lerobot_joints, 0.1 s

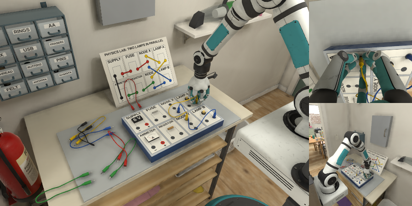R joints -4 37 112 -3 30 -116, 550 30 75, 2 -3 -100, -54 84 -4, 24, tips 0 -19 147, 20 -7 146, 18 9 148, -5 20 148, -19 -6 147. Torso joints 728. Base. Camera -129 710 811, 66 -41 -63, -52 -85 1
{"j1.pos": -4.3, "j2.pos": 36.9, "j3.pos": 112.2, "j4.pos": -3.4, "j5.pos": 29.7, "j6.pos": -115.9, "grip.pos": 15, "thumb_x.pos": 0.0, "thumb_y.pos": -19.2, "thumb_z.pos": 146.7, "index_x.pos": 20.0, "index_y.pos": -6.6, "index_z.pos": 146.5, "middle_x.pos": 18.1, "middle_y.pos": 9.1, "middle_z.pos": 148.5, "ring_x.pos": -5.3, "ring_y.pos": 20.2, "ring_z.pos": 148.0, "little_x.pos": -19.2, "little_y.pos": -6.4, "little_z.pos": 146.5, "t1.pos": 728.3, "forward.pos": 0.0, "left.pos": 0.0, "turn_left.pos": 0.0}

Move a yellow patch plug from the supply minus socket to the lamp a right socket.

{"j1.pos": -4.2, "j2.pos": 35.8, "j3.pos": 112.6, "j4.pos": -3.4, "j5.pos": 30.4, "j6.pos": -115.9, "grip.pos": 15, "thumb_x.pos": 0.0, "thumb_y.pos": -19.4, "thumb_z.pos": 146.8, "index_x.pos": 20.1, "index_y.pos": -6.4, "index_z.pos": 146.3, "middle_x.pos": 13.9, "middle_y.pos": 14.2, "middle_z.pos": 147.5, "ring_x.pos": -10.8, "ring_y.pos": 16.7, "ring_z.pos": 147.1, "little_x.pos": -19.4, "little_y.pos": -6.6, "little_z.pos": 147.2, "t1.pos": 728.5, "forward.pos": 0.0, "left.pos": -0.1, "turn_left.pos": 0.0}
